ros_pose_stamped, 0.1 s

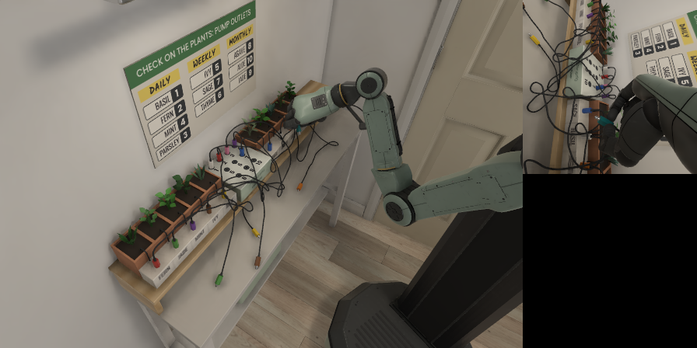R 176 -580 243, -6 -59 -81, 96 -24 11, 0, tips 23 41 129, 26 67 131, 8 53 83, -13 50 73. Base. Camera 733 48 884, -39 -57 -72, -83 56 0
pose: {position: {x: 0.1759, y: -0.5800, z: 0.2428}, orientation: {x: 0.760, y: 0.572, z: -0.210, w: 0.228}}
gripper: {position: 0.0000}
thumb: {thumb_x: 0.0226, thumb_y: 0.0410, thumb_z: 0.1288}
index: {index_x: 0.0258, index_y: 0.0668, index_z: 0.1310}
middle: {middle_x: 0.0084, middle_y: 0.0528, middle_z: 0.0828}
ring: {ring_x: -0.0134, ring_y: 0.0497, ring_z: 0.0734}
base: {forward: 0.0000, left: 0.0000, turn_left: 0.000}

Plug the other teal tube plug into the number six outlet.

pose: {position: {x: 0.2246, y: -0.5925, z: 0.2626}, orientation: {x: 0.729, y: 0.565, z: -0.262, w: 0.284}}
thumb: {thumb_x: 0.0236, thumb_y: 0.0510, thumb_z: 0.1238}
index: {index_x: 0.0268, index_y: 0.0568, index_z: 0.1250}
middle: {middle_x: 0.0084, middle_y: 0.0528, middle_z: 0.0816}
ring: {ring_x: -0.0134, ring_y: 0.0497, ring_z: 0.0730}
